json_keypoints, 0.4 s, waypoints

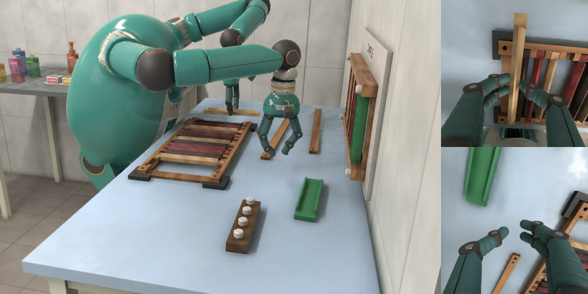R 532 -339 81, -1 0 -100, -93 -36 1, 18, tips 0 -18 145, 12 17 147, -12 16 146. L 330 28 70, 2 0 -100, 3 -100 0, 11, tips 0 15 145, 12 -13 146, -12 -14 146. Base. Camera 621 -1336 458, -22 91 -35, 97 24 1
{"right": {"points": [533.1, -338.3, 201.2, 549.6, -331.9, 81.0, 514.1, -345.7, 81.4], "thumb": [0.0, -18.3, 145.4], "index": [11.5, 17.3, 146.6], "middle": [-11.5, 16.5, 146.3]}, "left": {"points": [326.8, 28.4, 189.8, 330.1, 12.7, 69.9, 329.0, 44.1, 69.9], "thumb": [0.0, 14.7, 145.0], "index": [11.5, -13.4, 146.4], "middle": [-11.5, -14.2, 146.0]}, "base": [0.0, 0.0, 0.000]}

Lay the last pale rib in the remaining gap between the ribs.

{"right": {"points": [589.2, -405.3, 201.2, 608.0, -404.1, 81.1, 570.3, -407.4, 81.2], "thumb": [0.0, -18.0, 145.5], "index": [11.5, 16.9, 146.5], "middle": [-11.5, 15.8, 146.2]}, "left": {"points": [302.5, -39.0, 188.4, 306.2, -49.5, 68.5, 305.9, -29.5, 68.4], "thumb": [0.0, 5.1, 141.1], "index": [11.5, -4.7, 143.4], "middle": [-11.5, -6.8, 143.3]}, "base": [-0.1, 0.0, 0.000]}
